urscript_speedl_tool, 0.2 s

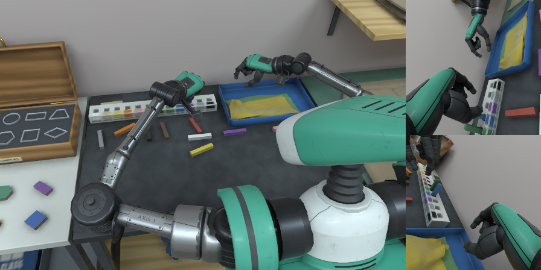R 145 689 949, -41 88 24, -77 -48 43, 17, tips 15 24 124, 15 69 126, 6 43 74, -10 40 66, -21 39 59. L -28 669 827, -5 86 50, -64 35 -68, 14, tips 15 -26 125, 16 -67 125, 7 -44 74, -10 -40 66, -21 -39 59. Base. Camera 1593, 1 72 70, 100 -1 0

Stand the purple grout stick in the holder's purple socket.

speedl(in_tool([0.000, 0.000, 0.000, 0.00, 0.00, 0.00]), a=5) # right
rq_move(210) # right
set_thumb([0.000, 0.000, 0.000]) # right
set_index([0.000, 0.000, 0.000]) # right
set_middle([0.000, 0.000, 0.000]) # right
set_ring([0.000, 0.000, 0.000]) # right
set_little([0.000, 0.000, 0.000]) # right
speedl(in_tool([0.059, -0.017, -0.018, -0.16, 0.35, -0.52]), a=5) # left
rq_move(217) # left
set_thumb([0.000, 0.000, 0.000]) # left
set_index([0.000, 0.000, 0.000]) # left
set_middle([0.000, 0.000, 0.000]) # left
set_ring([0.000, 0.000, 0.000]) # left
set_little([0.000, 0.000, 0.000]) # left
set_base([0.000, 0.000, 0.00])
